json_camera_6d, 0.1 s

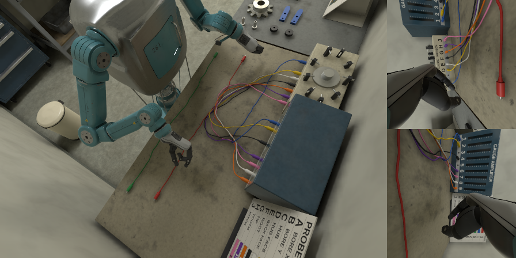R -46 132 739, -1 92 40, 98 8 -17, 10, tips 15 29 125, 15 65 125, 7 43 74. L 304 -380 909, 70 -13 70, -53 -75 39, 10, tips 15 -29 124, 15 -65 125, 6 -43 74. Base. Camera 821, -13 -37 -92
{"right": {"position": [-0.046, 0.132, 0.739], "rotation": [0.190, -0.390, 0.901, 0.982, 0.082, -0.171], "gripper": 0.010, "thumb": [0.015, 0.029, 0.125], "index": [0.015, 0.065, 0.125], "middle": [0.007, 0.043, 0.074]}, "left": {"position": [0.304, -0.380, 0.909], "rotation": [-0.471, 0.649, 0.597, -0.532, -0.749, 0.395], "gripper": 0.010, "thumb": [0.015, -0.029, 0.124], "index": [0.015, -0.065, 0.125], "middle": [0.006, -0.043, 0.074]}, "base": [0.000, 0.000, 0.000]}

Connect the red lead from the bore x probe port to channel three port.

{"right": {"position": [-0.087, 0.167, 0.743], "rotation": [0.292, -0.369, 0.882, 0.951, 0.206, -0.229], "gripper": 0.010, "thumb": [0.015, 0.028, 0.125], "index": [0.015, 0.065, 0.125], "middle": [0.007, 0.043, 0.073]}, "left": {"position": [0.280, -0.381, 0.922], "rotation": [-0.416, 0.725, 0.549, -0.649, -0.660, 0.379], "gripper": 0.011, "thumb": [0.015, -0.029, 0.124], "index": [0.015, -0.066, 0.125], "middle": [0.006, -0.043, 0.074]}, "base": [0.000, 0.000, 0.000]}
